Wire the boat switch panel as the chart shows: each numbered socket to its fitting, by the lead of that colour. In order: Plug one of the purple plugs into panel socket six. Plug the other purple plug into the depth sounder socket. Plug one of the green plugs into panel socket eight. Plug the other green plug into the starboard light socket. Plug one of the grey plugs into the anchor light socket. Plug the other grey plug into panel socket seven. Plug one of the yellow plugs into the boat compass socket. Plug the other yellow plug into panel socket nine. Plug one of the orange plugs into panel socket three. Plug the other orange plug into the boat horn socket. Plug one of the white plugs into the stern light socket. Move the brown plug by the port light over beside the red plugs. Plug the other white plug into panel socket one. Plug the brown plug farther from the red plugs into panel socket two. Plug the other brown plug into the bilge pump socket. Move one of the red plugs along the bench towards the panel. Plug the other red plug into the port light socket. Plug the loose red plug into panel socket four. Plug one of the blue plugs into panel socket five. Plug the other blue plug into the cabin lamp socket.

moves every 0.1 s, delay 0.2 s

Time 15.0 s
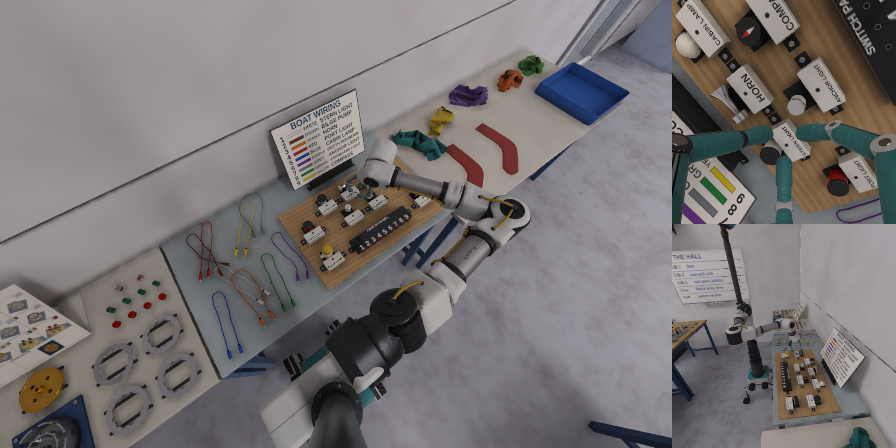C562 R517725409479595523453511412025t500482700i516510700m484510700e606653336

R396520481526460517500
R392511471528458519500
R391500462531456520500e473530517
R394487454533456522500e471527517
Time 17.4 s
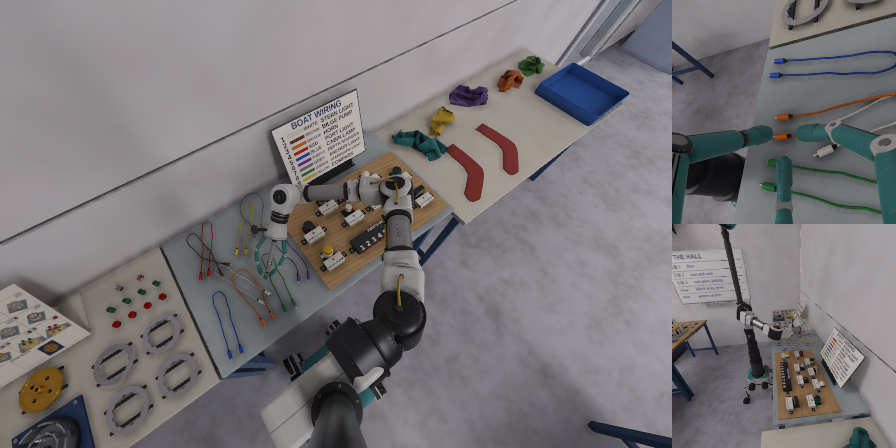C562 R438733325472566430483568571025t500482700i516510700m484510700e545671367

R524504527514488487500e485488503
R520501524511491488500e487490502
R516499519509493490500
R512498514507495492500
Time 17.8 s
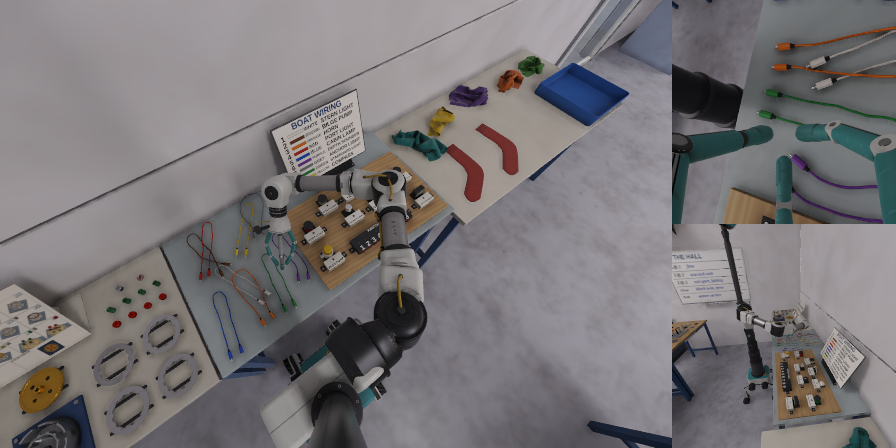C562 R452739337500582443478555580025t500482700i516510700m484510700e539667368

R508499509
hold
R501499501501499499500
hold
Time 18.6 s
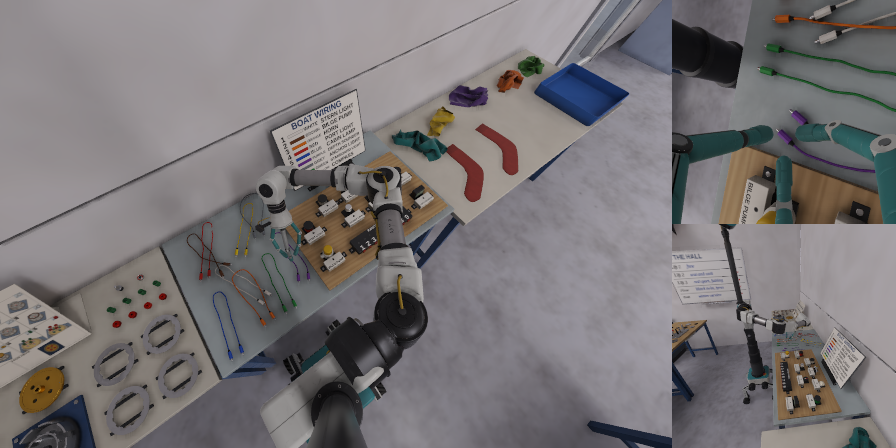C562 R458740344513586451477550583025t500482700i516510700m484510700e536664368

R500544499
R501539499
R500531498
R500518498
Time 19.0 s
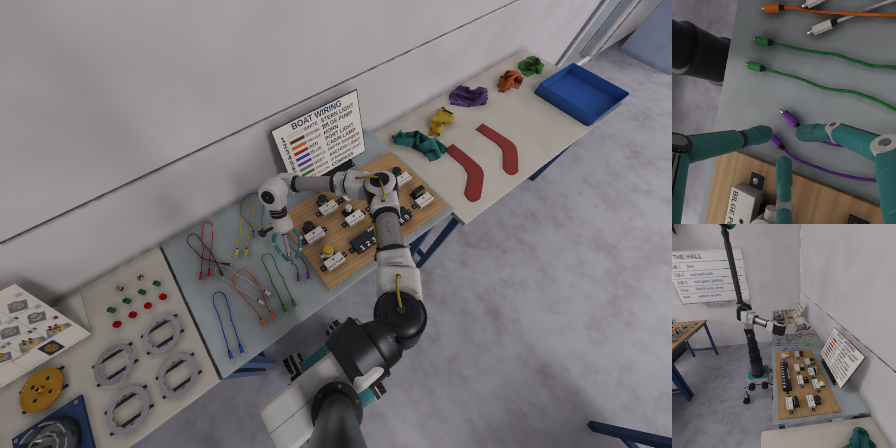C562 R458751344513586451477551583025t500482700i516510700m484510700e534669367

R499508498
hold
hold
hold
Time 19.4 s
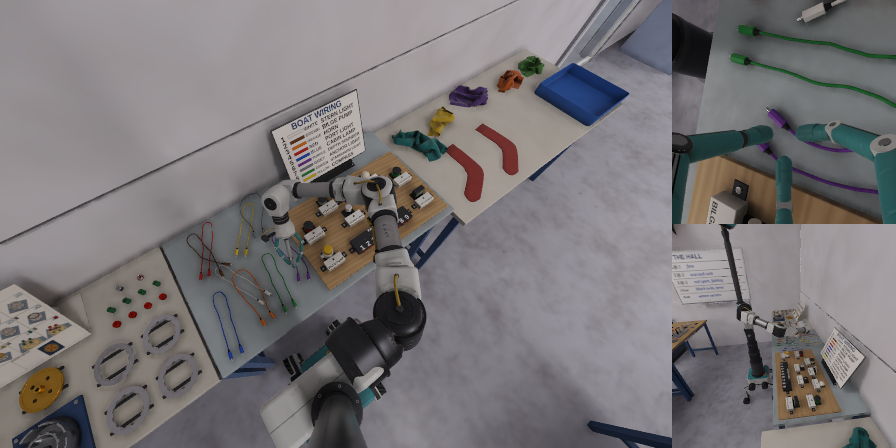C562 R458760344513586451477550583025t500482700i516510700m484510700e533673367

R502506495495502499500
R505514491489504498500
R507521488485505496500
R506523487484506496500
R505524487486505497500
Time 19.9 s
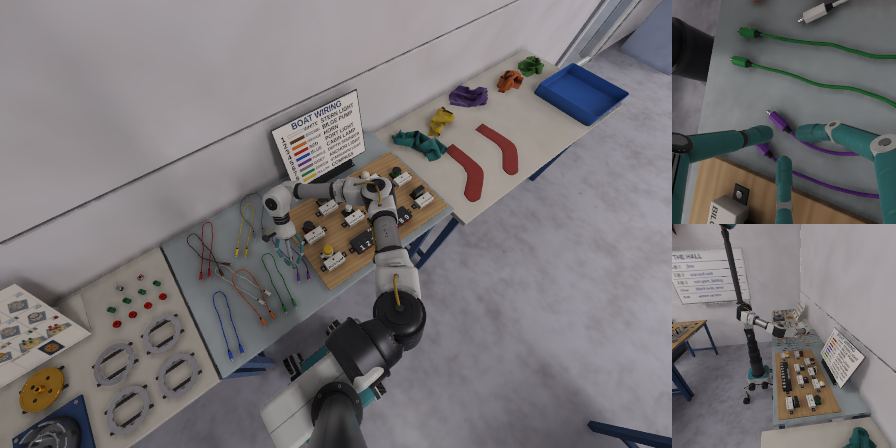C562 R458761344513585449478553582025t500482700i516510700m484510700e533675366

R505524488488504498500
R503521491
R502518495497501499500
R500511497
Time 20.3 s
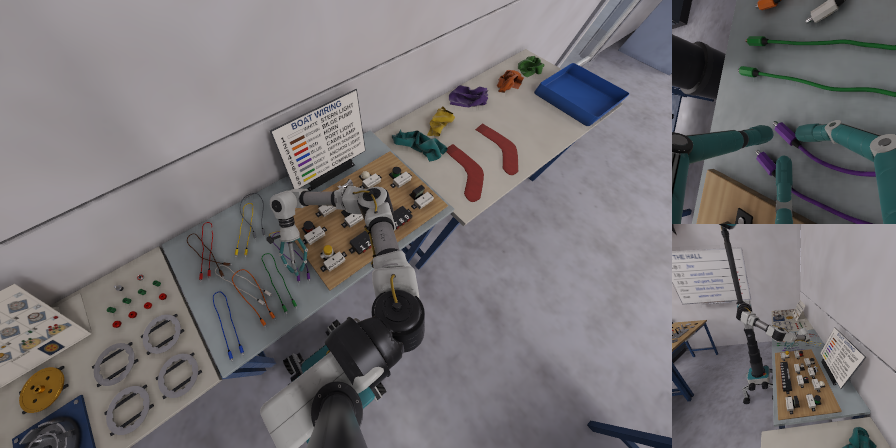C562 R460768339513574434486567572025t500482700i516510700m484510700e532684363

R500505498
hold
hold
Rt500505500i486495498m514496498
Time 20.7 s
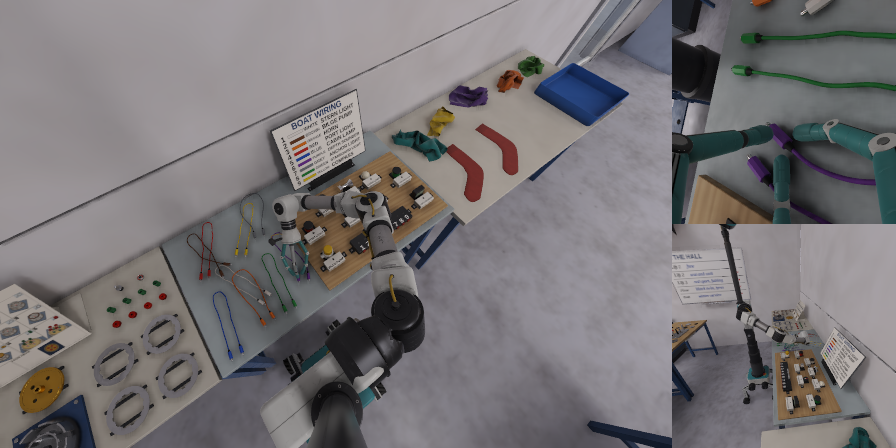C562 R461773337512570430488571569023t500482700i516507699m484507699e530687362

hold
Ri490497498m510497498
Ri493498498m507499498
Ri493499498
Rt500502499i492499498m509499498
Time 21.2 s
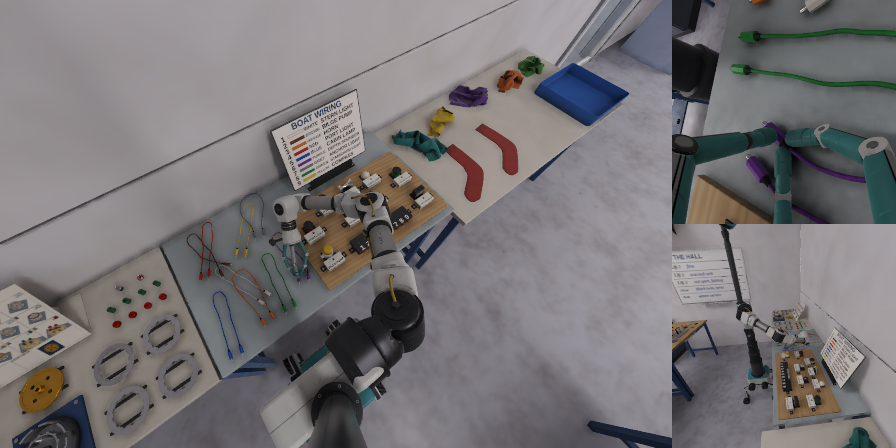C562 R461774337513571430488571570008t500486700i508503699m492504698e530688362

hold
hold
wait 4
R500498498
R500496498
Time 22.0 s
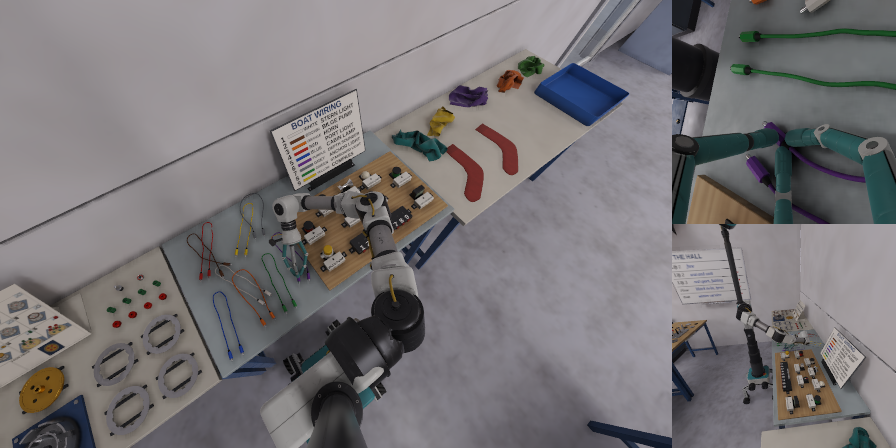C562 R461774337513571430488571570007t500488699i508504699m492504699e530688362

R500494499
R500490499
R500487499
R500488499
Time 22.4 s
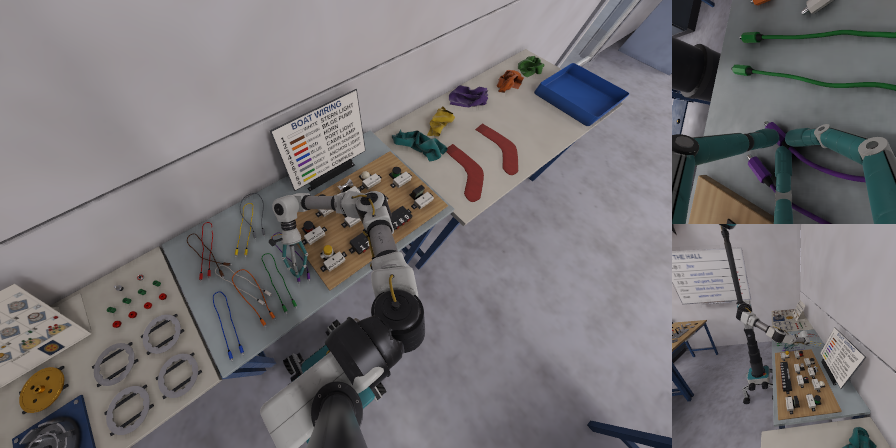C562 R461773337513571430487571570007t500488699i508504699m493504699e531687362

hold
R500497498
hold
hold
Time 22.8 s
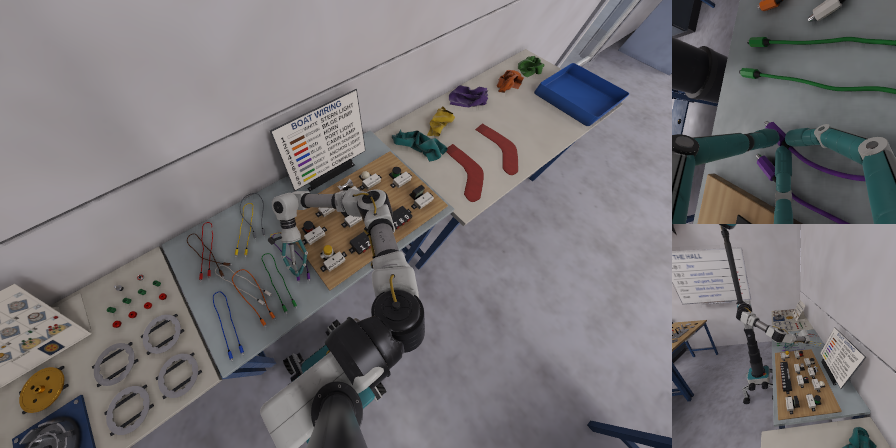C562 R461770337512571431487571570007t500488699i508504699m493504699e532686363

R500485499500502500500
R500471499501505500500e515484506
R501456499502511500500
R503449498502515500500
R503444498502519500500
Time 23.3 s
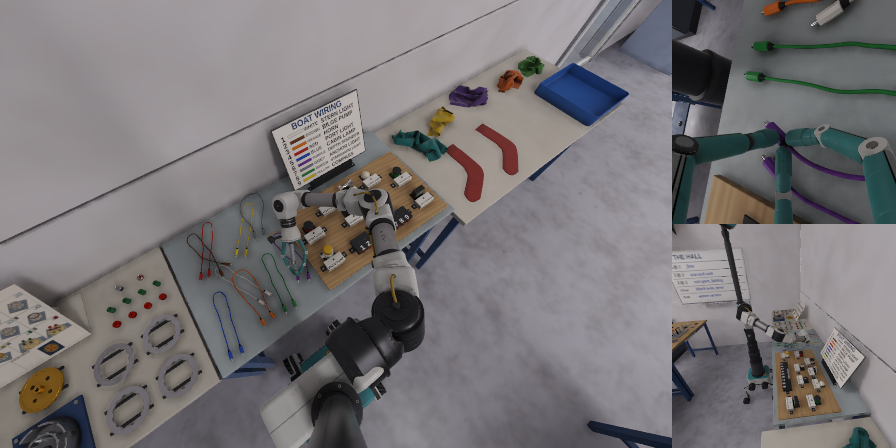C562 R461766337511571430489571570007t500488699i508504699m493504699e534684364

R503441498503521500500
R503440498503523500500
R503440497503523500500
R503440497503523499500e542470495
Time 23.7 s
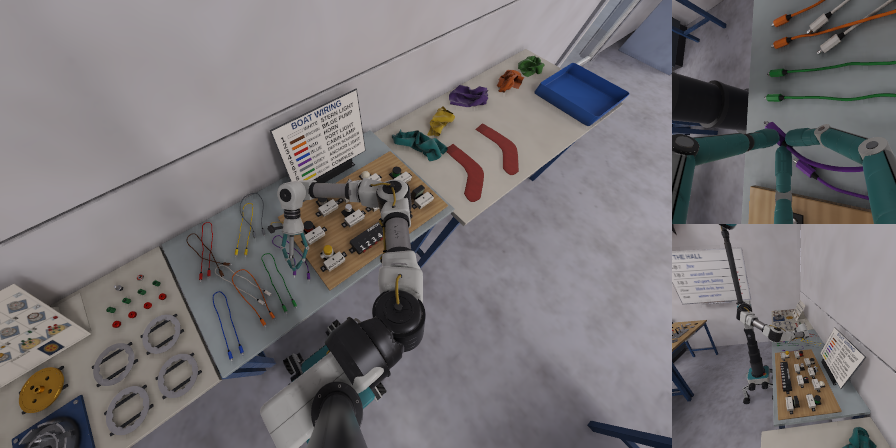C562 R461748337497573432503568573007t500488699i508504699m493504699e547675365

R503441497503522499500
R502440497503523499500
R502441496502523499500
R502440496502523498500
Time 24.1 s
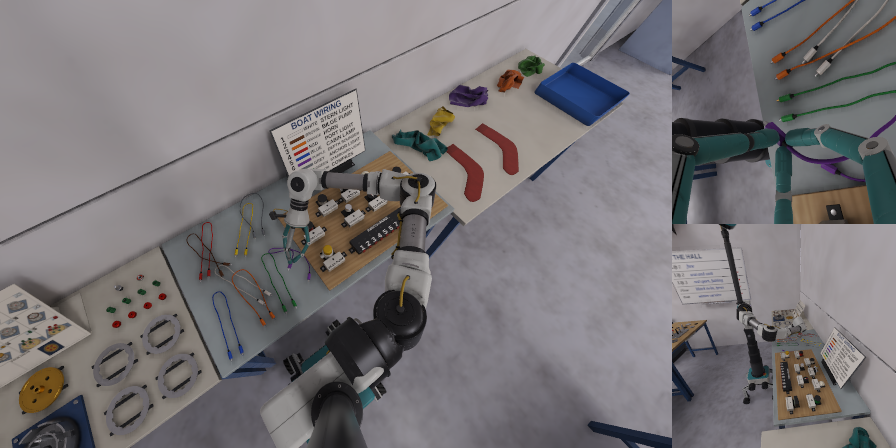C562 R460728337480576439524564573007t500488699i508504699m493504699e562665364

R502440496502522498500
R501440496503522498500
R501441496503522498500
R501440496502523497500e518476491
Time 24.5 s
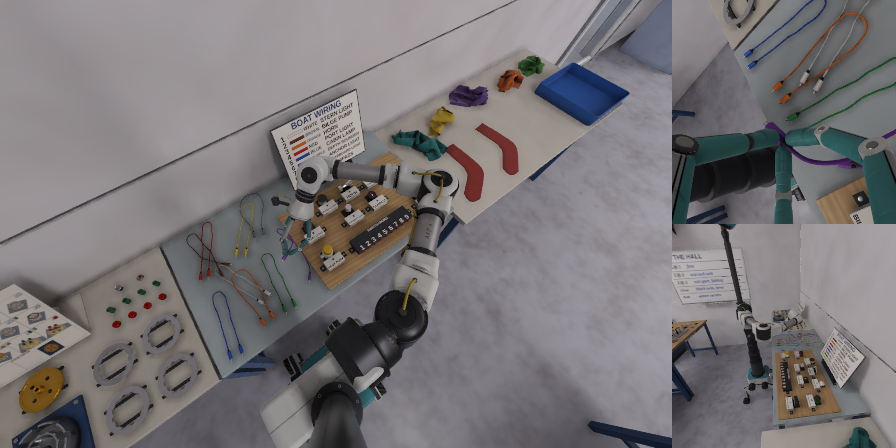C562 R460709337466579449544562566007t500488699i508504699m493504699e572657361

R501440496502523497500e514475492
R500440495502523497500e510476494
R500441495502522497500e506476495
R499441495501522497500
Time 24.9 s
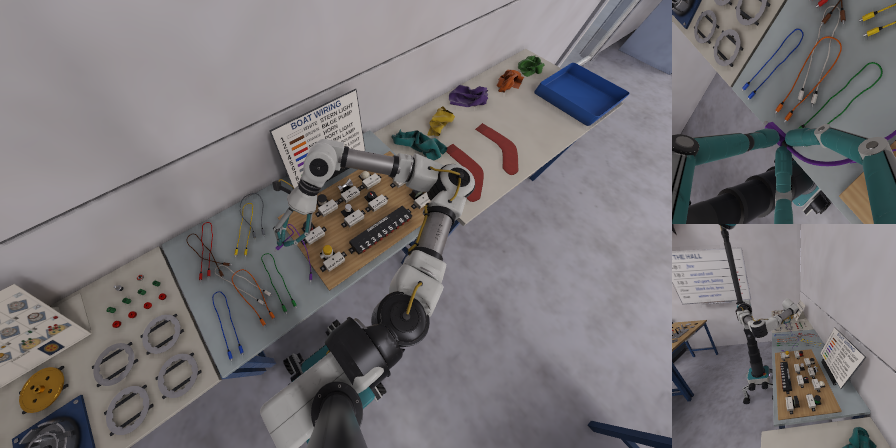C562 R460689337456581462561558553007t500488699i508504699m493504699e578649358

R499441495501522497500
R498440495501523497500
R498441495501523496500
R496444495501522496500
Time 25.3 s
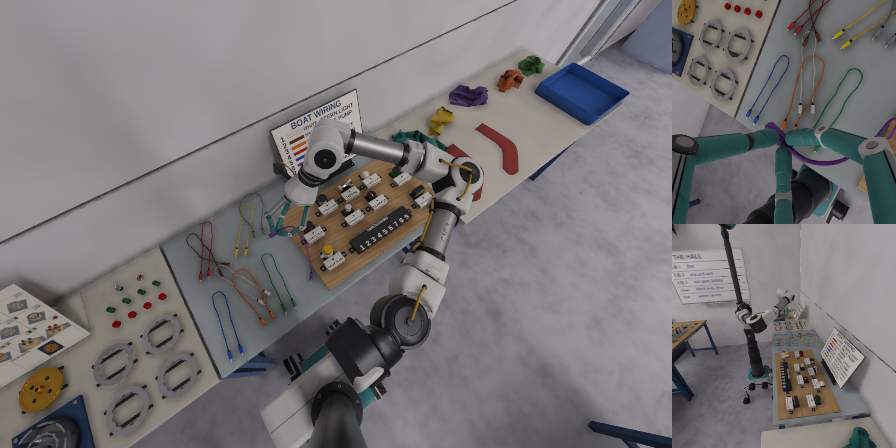C562 R459669337451584476575555536007t500488699i508504699m493504699e577639358

R494448495501520496500e484466499
R493457496501515498500e487470497
R493466496501509499500
R494480499500505499500
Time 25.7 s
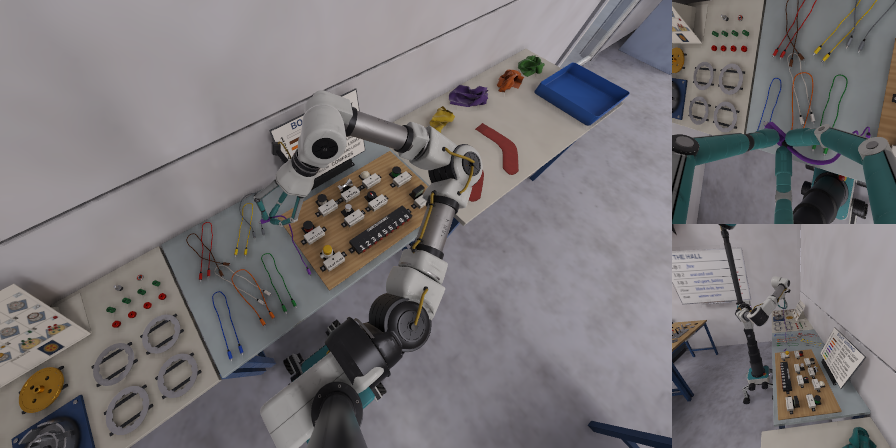C562 R458650337450586490584551516007t500488699i508504699m493504699e571628358

R494490502500503500500
R492497506500503500500
R490499509501504500500
R489499511501505500500
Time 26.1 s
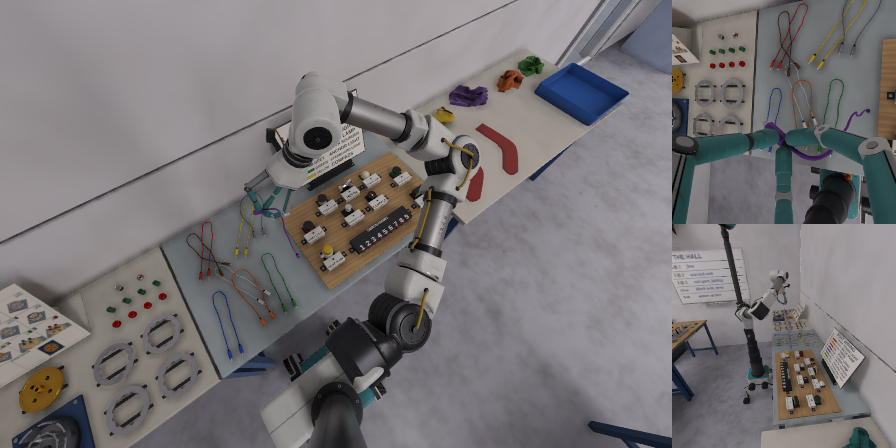C562 R457642338450587494586550509007t500488699i508504699m493504699e567622358

R488499513500505500500
R490499516500506500500
R494499518500506500500
R498499520501507500500
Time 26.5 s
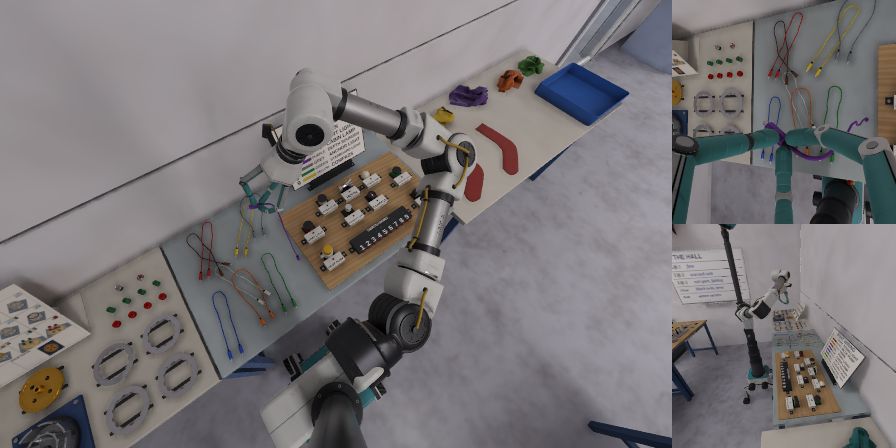C562 R453642342450587497587550504007t500488699i508504699m493504699e565621359

R501499522501508500500
R505499525501508500500
R508498526500508500500
R512498529500509500500
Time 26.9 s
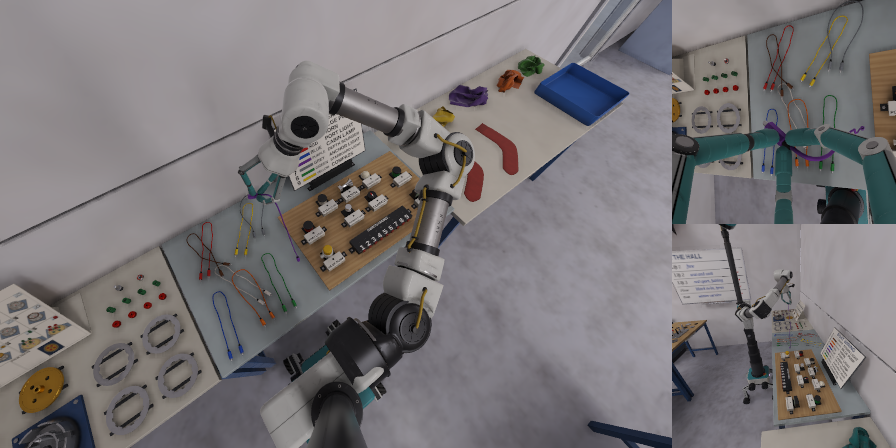C562 R452642350450587501587550497007t500488699i508504699m493504699e564621359

R516498530500509500500
R522499531501510500500
R527499530501509500500e525509492
R532499528501508500500e529510490
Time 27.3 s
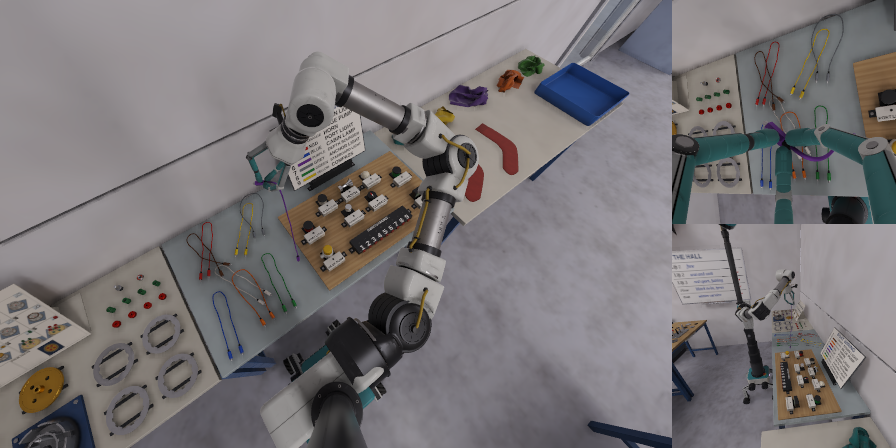C562 R455642360451587506586550489007t500488699i508504699m493504699e568623358

R536498526500507500500
R537499523500506500500
R536498521500506500500
R534498518501505499500
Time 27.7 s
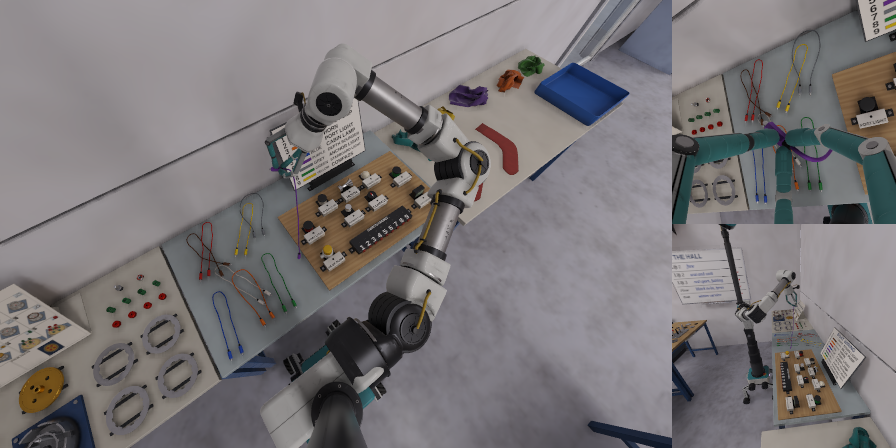C562 R465642371451586511584550480007t500488699i508504699m493504699e576625356

R531498515501504499500
R527499513500504499500
R524499511
R520499510500503500500
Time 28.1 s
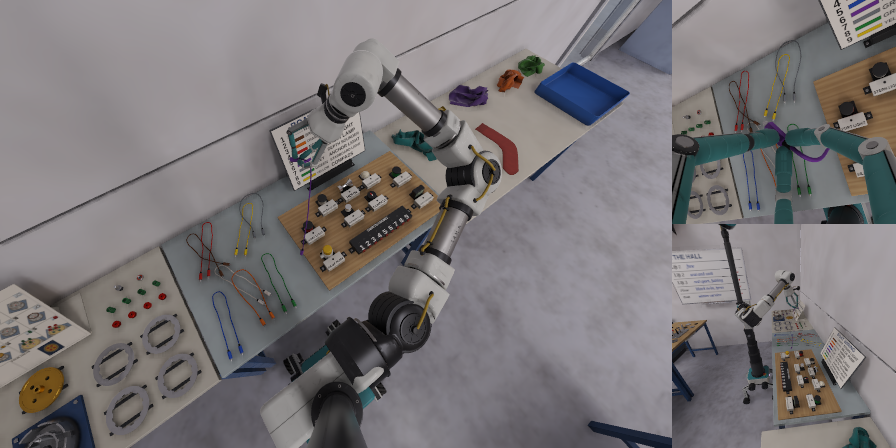C562 R477642378452586514583550475007t500488699i508504699m493504699e583629352

R516498508
R512499505501502500500
R509498503
R505499501500501499500
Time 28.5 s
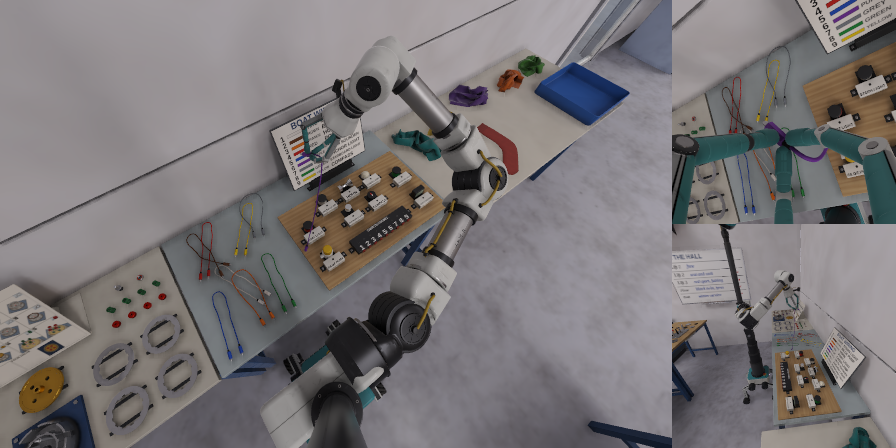C562 R485642383452587516582550473007t500488699i508504699m493504699e587632350

hold
hold
hold
hold
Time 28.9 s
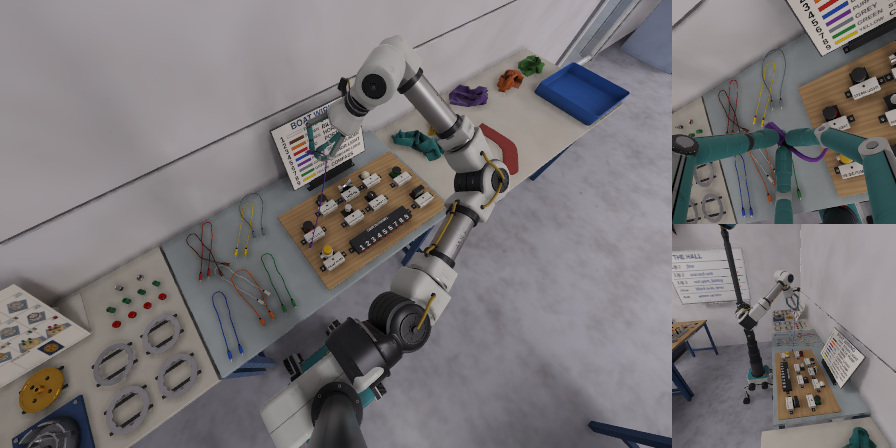C562 R487642384453587516582550472007t500488699i508504699m493504699e588632350

hold
hold
hold
hold
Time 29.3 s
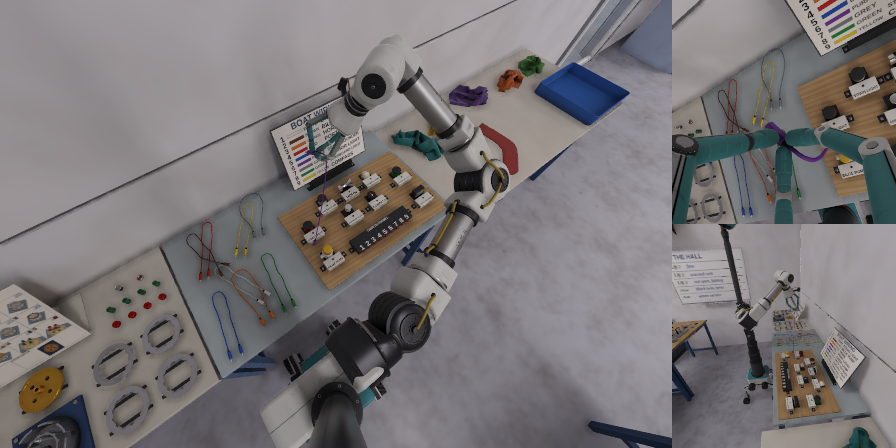C562 R487642384453587516582550472007t500488699i508504699m493504699e587632350

hold
hold
hold
hold
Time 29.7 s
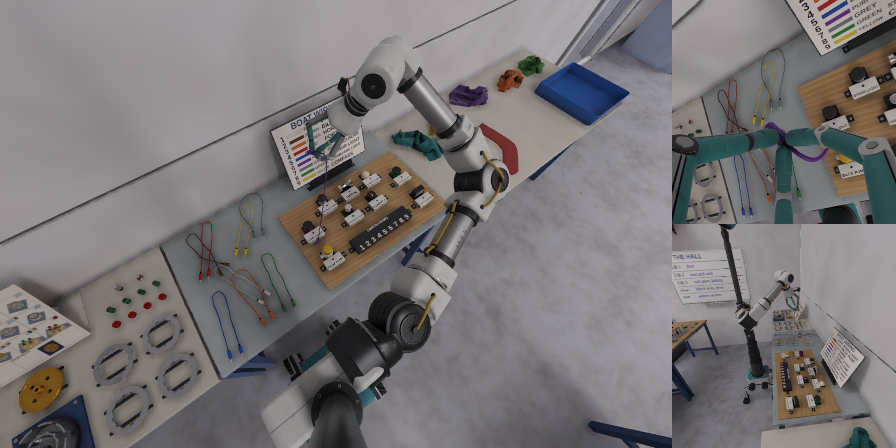C562 R487642384453587516582550472007t500488699i508504699m493504699e587632350

hold
hold
hold
hold
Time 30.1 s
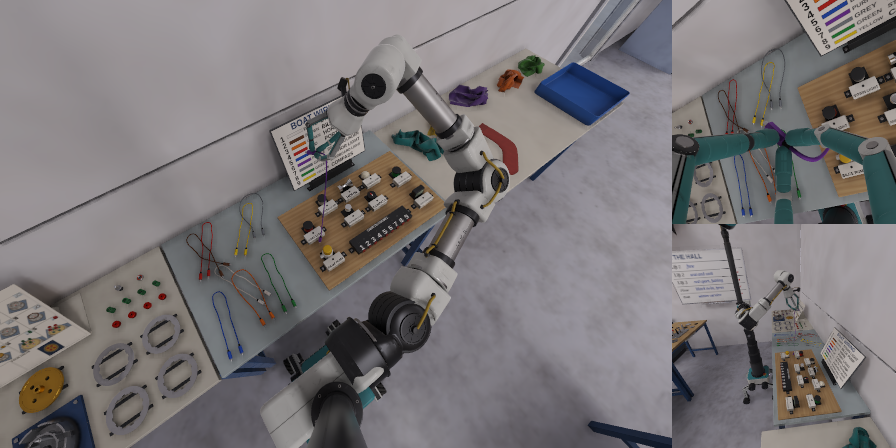C562 R487642384453587516582550472007t500488699i508504699m493504699e587632350

hold
hold
hold
hold
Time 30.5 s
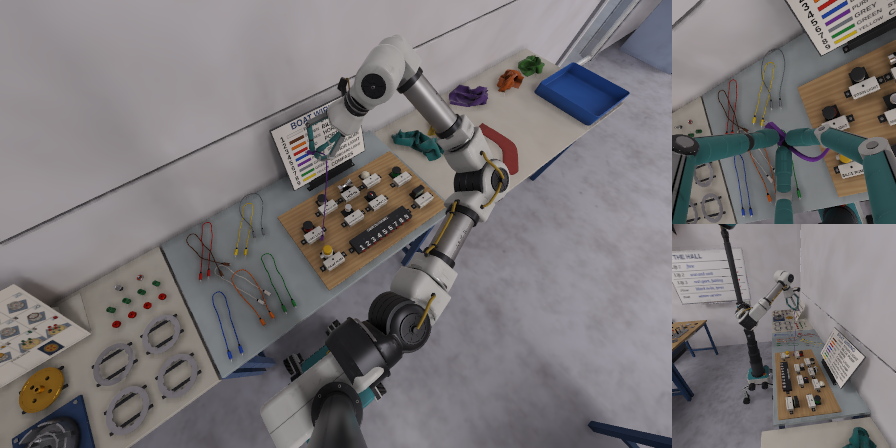C562 R487642384453587516582550472007t500488699i508504699m493504699e587632350

hold
hold
hold
hold
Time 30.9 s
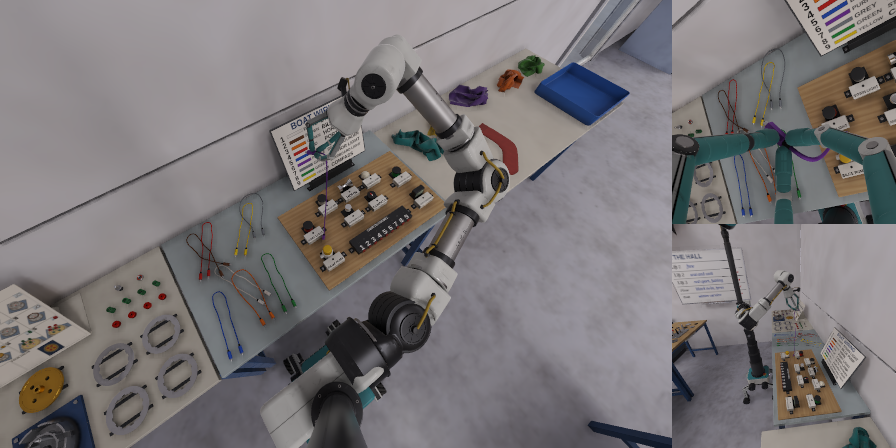C562 R487642384453587516582550472007t500488699i508504699m493504699e587632350

hold
hold
hold
hold
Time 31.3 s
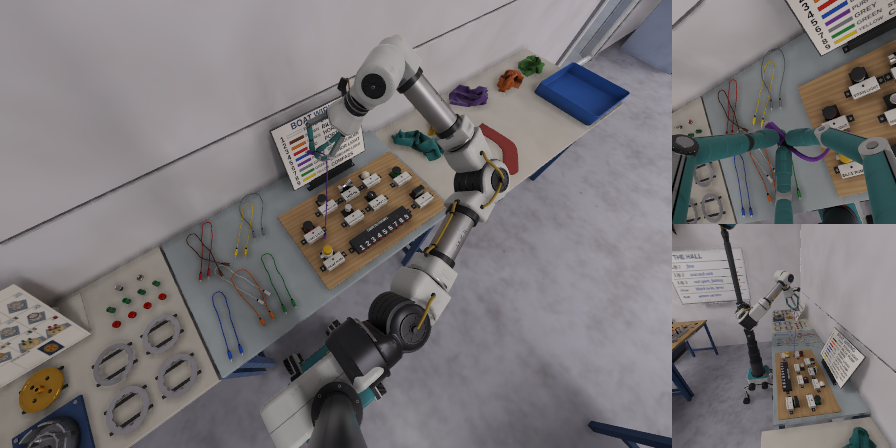C562 R487642384453587516582550472007t500488699i508504699m493504699e587632350

hold
hold
hold
hold
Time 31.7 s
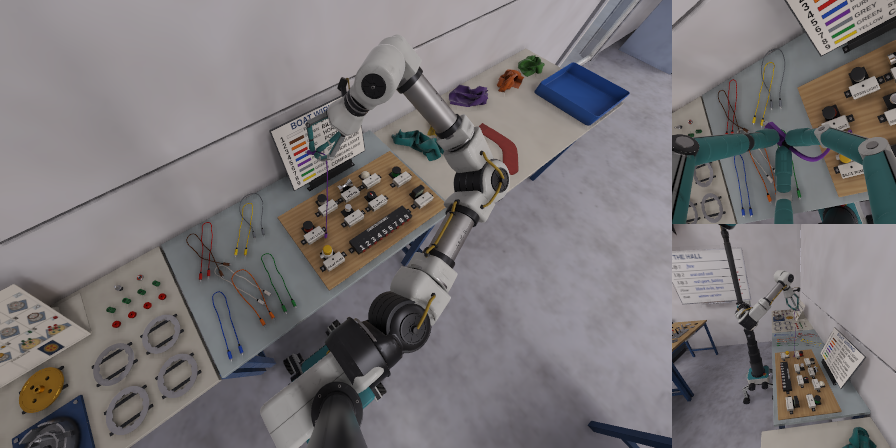C562 R487642384453587516582550472007t500488699i508504699m493504699e587632350

hold
hold
hold
hold
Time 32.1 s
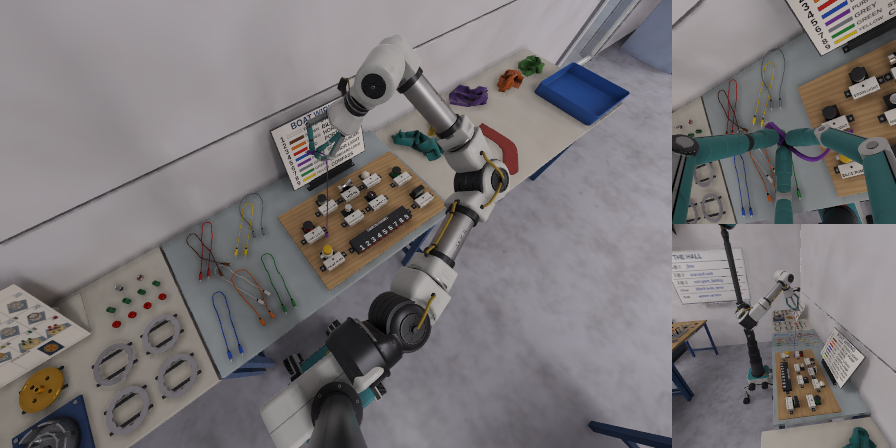C562 R487642384453587516582550472007t500488699i508504699m493504699e587632350

hold
hold
hold
hold
